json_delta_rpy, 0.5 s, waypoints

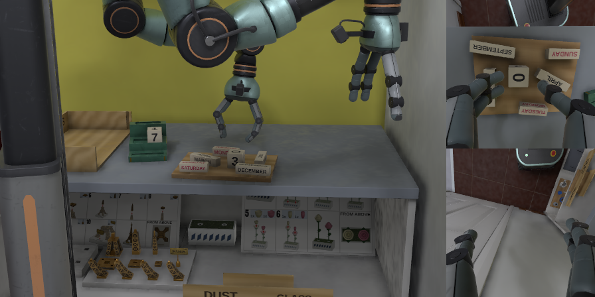R 482 -188 288, 0 0 -100, 0 100 0, 126, tips 0 -75 146, 12 74 147, -12 74 147. L 355 340 98, -16 -12 -98, -92 37 11, 49, tips 0 34 145, 12 -32 146, -12 -32 146. Base. Camera 21 -1159 519, 19 94 -29, 98 -20 -1

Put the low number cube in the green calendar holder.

{"right": {"position": {"x": -0.3, "y": 0.3, "z": 0.1}, "rotation": {"roll": 0.0, "pitch": -0.1, "yaw": 0.0}}, "left": {"position": {"x": -0.9, "y": 0.3, "z": -47.2}, "rotation": {"roll": 0.1, "pitch": -0.5, "yaw": -0.5}, "thumb": {"thumb_x": 0.0, "thumb_y": 0.2, "thumb_z": 0.0}, "index": {"index_x": 0.0, "index_y": 0.3, "index_z": 0.0}, "middle": {"middle_x": 0.0, "middle_y": 0.3, "middle_z": 0.0}}, "base": {"forward": -0.1, "left": 0.0, "turn_left": 0.0}}
